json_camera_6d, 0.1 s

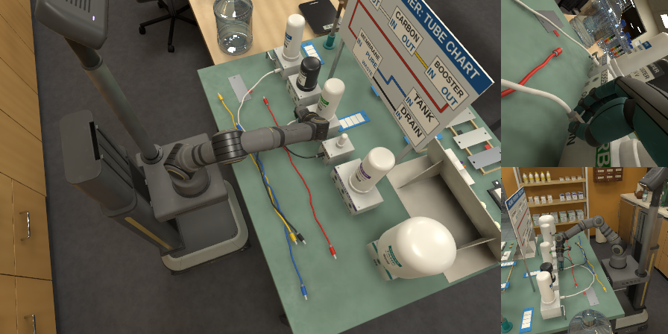R 191 -183 1178, 9 18 98, -28 -94 20, 9, tips 15 30 103, 20 52 105, 5 51 104. Base. Camera 1043, 0 -41 -91
{"arm": {"position": [0.191, -0.183, 1.178], "rotation": [-0.955, 0.295, 0.037, -0.282, -0.939, 0.195], "gripper": 0.009, "thumb": [0.015, 0.030, 0.103], "index": [0.020, 0.052, 0.105], "middle": [0.005, 0.051, 0.104]}, "base": [0.000, 0.000, 0.000]}

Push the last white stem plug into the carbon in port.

{"arm": {"position": [0.193, -0.183, 1.179], "rotation": [-0.956, 0.292, 0.040, -0.279, -0.940, 0.196], "gripper": 0.000, "thumb": [0.017, 0.052, 0.093], "index": [0.018, 0.040, 0.101], "middle": [0.004, 0.040, 0.099]}, "base": [0.000, 0.000, 0.000]}
